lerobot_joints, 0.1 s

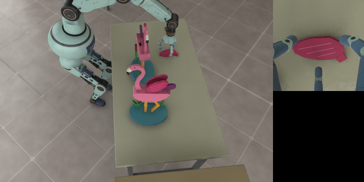R joints -7 50 67 -1 54 9, 598 75 35, -1 0 -100, 100 -3 -1, 91, tips 0 -54 146, 46 27 147, -46 27 146. Torso joints 187. Base. Camera 695 -1052 1201, -16 52 -84, 96 27 -1
{"j1.pos": -6.7, "j2.pos": 49.7, "j3.pos": 66.7, "j4.pos": -1.4, "j5.pos": 53.6, "j6.pos": 8.9, "grip.pos": 64, "thumb_x.pos": 0.0, "thumb_y.pos": -53.9, "thumb_z.pos": 146.4, "index_x.pos": 46.5, "index_y.pos": 26.7, "index_z.pos": 146.6, "middle_x.pos": -46.4, "middle_y.pos": 26.9, "middle_z.pos": 146.4, "t1.pos": 186.6, "forward.pos": 0.0, "left.pos": 0.0, "turn_left.pos": 0.0}

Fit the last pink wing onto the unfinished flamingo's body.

{"j1.pos": -6.6, "j2.pos": 51.4, "j3.pos": 66.0, "j4.pos": -1.4, "j5.pos": 52.6, "j6.pos": 8.8, "grip.pos": 65, "thumb_x.pos": 0.0, "thumb_y.pos": -54.1, "thumb_z.pos": 146.4, "index_x.pos": 46.7, "index_y.pos": 26.6, "index_z.pos": 146.4, "middle_x.pos": -46.8, "middle_y.pos": 26.9, "middle_z.pos": 146.1, "t1.pos": 186.6, "forward.pos": 0.0, "left.pos": 0.0, "turn_left.pos": 0.0}
